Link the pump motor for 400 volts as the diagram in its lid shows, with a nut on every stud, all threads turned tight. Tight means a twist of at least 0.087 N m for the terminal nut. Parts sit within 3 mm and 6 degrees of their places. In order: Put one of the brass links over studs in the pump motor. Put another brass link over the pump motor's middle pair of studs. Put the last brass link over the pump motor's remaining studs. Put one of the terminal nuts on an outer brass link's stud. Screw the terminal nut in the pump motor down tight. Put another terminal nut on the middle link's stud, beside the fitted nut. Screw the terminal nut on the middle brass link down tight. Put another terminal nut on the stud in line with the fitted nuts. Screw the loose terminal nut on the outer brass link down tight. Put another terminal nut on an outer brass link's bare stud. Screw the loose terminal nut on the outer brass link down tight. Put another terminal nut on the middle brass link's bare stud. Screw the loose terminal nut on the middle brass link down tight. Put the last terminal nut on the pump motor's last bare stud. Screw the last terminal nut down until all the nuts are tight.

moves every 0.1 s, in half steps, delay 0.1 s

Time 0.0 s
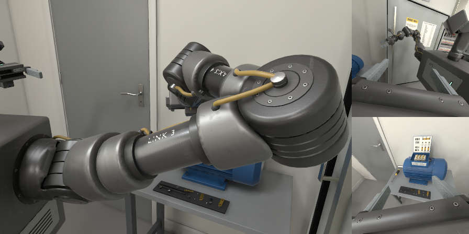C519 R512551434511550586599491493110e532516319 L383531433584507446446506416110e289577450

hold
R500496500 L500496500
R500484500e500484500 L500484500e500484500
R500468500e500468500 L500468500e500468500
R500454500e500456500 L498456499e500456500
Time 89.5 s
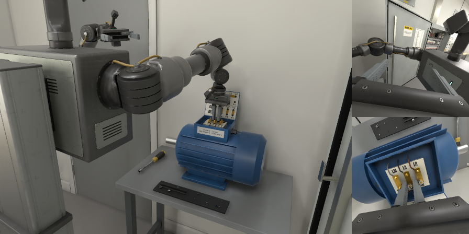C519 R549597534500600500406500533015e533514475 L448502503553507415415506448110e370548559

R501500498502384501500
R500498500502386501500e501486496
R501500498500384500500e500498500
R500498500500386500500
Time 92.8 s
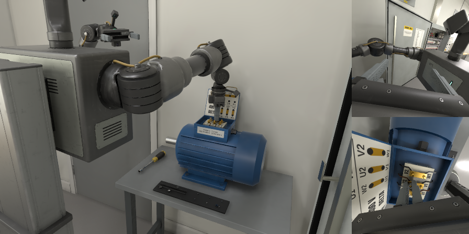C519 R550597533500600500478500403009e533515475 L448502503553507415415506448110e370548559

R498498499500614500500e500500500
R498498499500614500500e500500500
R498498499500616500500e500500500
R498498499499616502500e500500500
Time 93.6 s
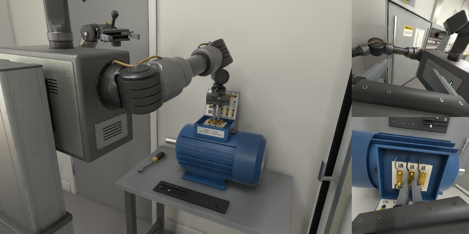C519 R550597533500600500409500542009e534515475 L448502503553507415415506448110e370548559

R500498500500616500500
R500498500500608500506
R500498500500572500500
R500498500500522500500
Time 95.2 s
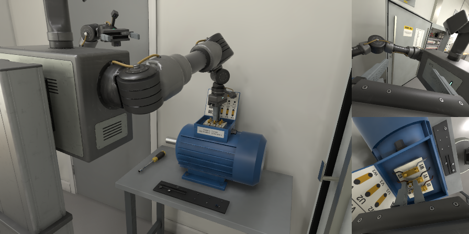C519 R550597533500600500457500410015e533511475 L448502503553507415415506448110e370548559

R500500500500384500500e500500500
R500498500500384500500e502504499
R500500500500384500500
R500500500500384500500e501498498
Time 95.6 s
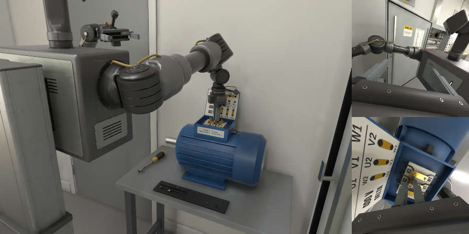C519 R550597533500600500538500408015e533511475 L448502503553507415415506448110e370548559

R500498500500384500500e503500497
R500500500500386500500e502504499
R500500500500386500500
R500500500500392500493e503500497
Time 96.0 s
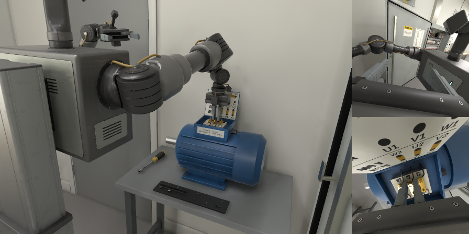C519 R550597533500600500594500467015e533511475 L448502503553507415415506448110e370548559

R500498500500428500500
R500502500500470500500
R498500499500492500500
hold
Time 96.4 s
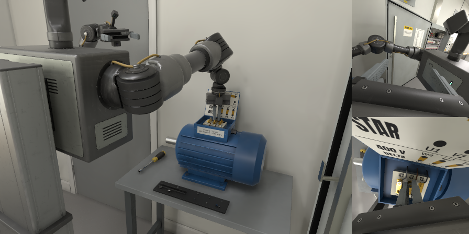C519 R550597533500600500600500499010e533511475 L448502503553507415415506448110e370548559

R498500499500500500497
hold
hold
hold
R498500499499548502500
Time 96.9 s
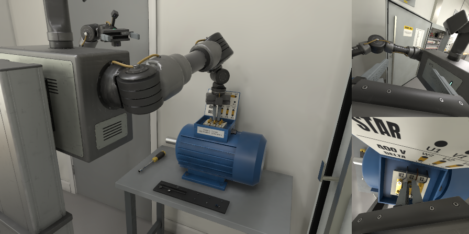C519 R550597533500600500600500499009e533511474 L448502503553507415415506448110e370548559

R498500499499594502500
R498500499500614500500
R498500499500616500500
R498500499500618500500e502504499
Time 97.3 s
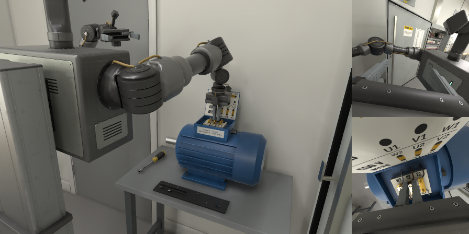C519 R550597533500600500574500433009e533515475 L448502503553507415415506448110e370548559

R498500499500618500500
R498500499500616500500e500500500
R498500499499616502500e502500499
R498500499500616500500e500500500
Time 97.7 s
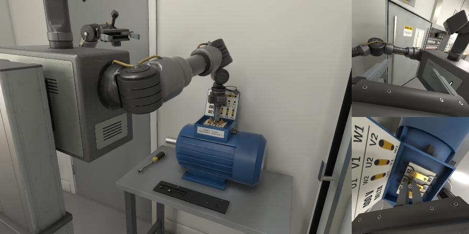C519 R550597533500600500499500400009e533515475 L448502503553507415415506448110e370548559

R498500499500616500500e500500500
R498500499500616500500e498498501
R498500499499616502500e498498501
R498500499500616500500e500500500
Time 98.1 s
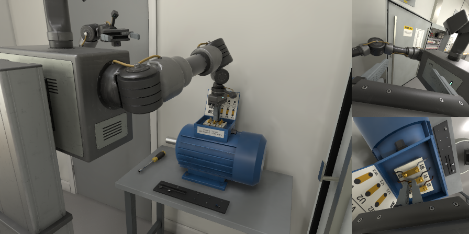C519 R550597533500600500425500434009e533515475 L448502503553507415415506448110e370548559

R498500499500616500500e502502499
R498500499500616500500e500502500
R498500499499616502500e500500500
R498500499499616502500e500500500
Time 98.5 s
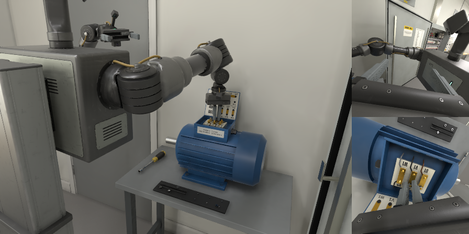C519 R550597533500600500401500512009e533515475 L448502503553507415415506448110e370548559

R498500499500614500500e500500500
R500500500500614500500
R500500500500608500506
R500500500500572500500
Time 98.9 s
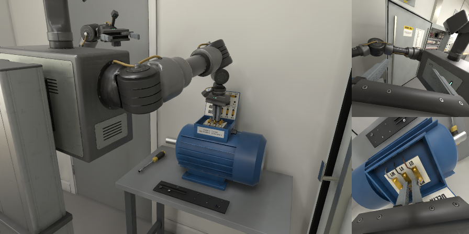C519 R550597533500600500441500580010e533517475 L448502503553507415415506448110e370548559

R498500499500524500500
R500500500500462500500
R500498500500412500500e504478493
R500498500502390501500
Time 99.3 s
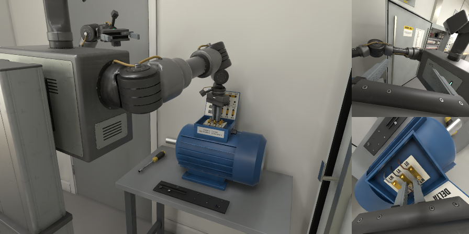C519 R549597534500600500427500569015e533516475 L448502503553507415415506448110e370548559

R501498498500384500500
R501500498500384500500
R500500500500386500500
R500500500500384500500e498490499
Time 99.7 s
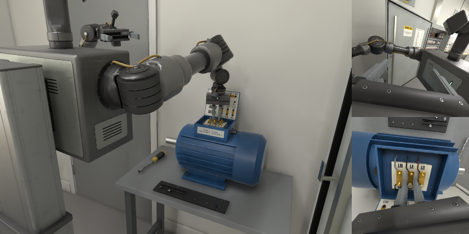C519 R550597533500600500400500492015e533512474 L448502503553507415415506448110e370548559

R500498500500386500500e497502503
R500500500500384500500
R500500500500386500500e498498501
R500498500500384500500e500502500
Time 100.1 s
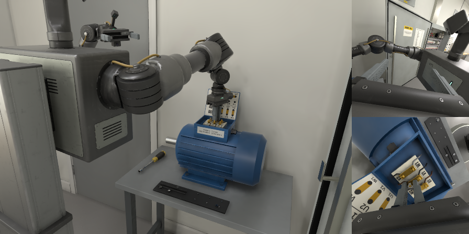C519 R550597533500600500448500414015e533511475 L448502503553507415415506448110e370548559

R500500500500386500500e502504499
R500500500502384501500e502500499
R500500500500384500500e501498498
R500500500500384500500e500502500
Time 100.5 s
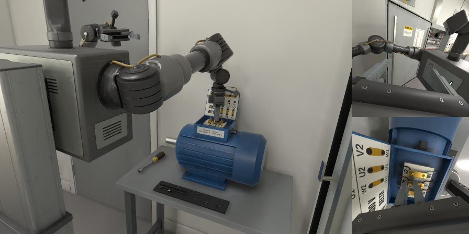C519 R550597533500600500529500404015e533511474 L448502503553507415415506448110e370548559

R500498500500386500500
R500500500500384500500e501496498
R500498500500384500500e503502497
R498500499500384500500e502504499
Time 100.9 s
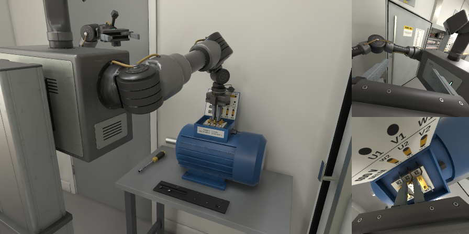C519 R550597533500600500585500448015e533511475 L447502503553507415415506448110e370548559

R500500500500392500493e503500497
R501500498500428500500
R501500498500468500500
hold
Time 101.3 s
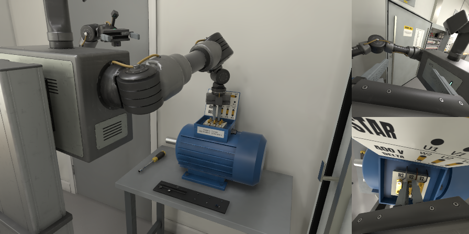C519 R550597533500600500600500499010e533511474 L448502503553507415415506448110e370548559

hold
R499500502500500500497
hold
hold
hold
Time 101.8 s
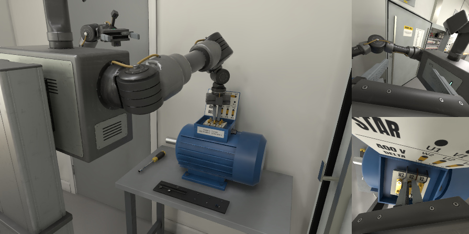C519 R550597533500600500600500499009e532511475 L448502503553507415415506448110e370548559

R499500502500548500500
R499500502500594500500
R499500502502614501500
R500500500502616501500
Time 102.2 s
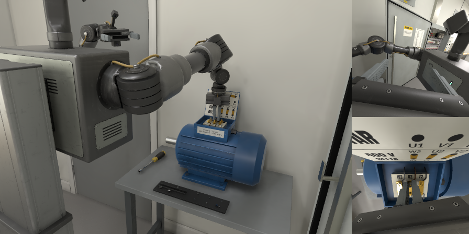C519 R550597533500600500586500450009e533514475 L448502503553507415415506448110e370548559

R500500500500618500500e502508501
R500500500500616500500
R500500500500616500500e498498501
R500500500500616500500e498498501
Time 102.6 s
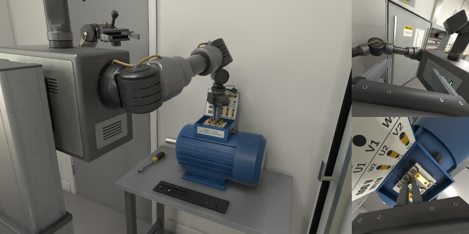C519 R550597533500600500530500405009e533516475 L447502503553507415415506448110e370548559

R500500500500616500500e498498501
R500500500500616500500e500500500
R500500500500616500500e500500500
R500500500500616500500e500498500
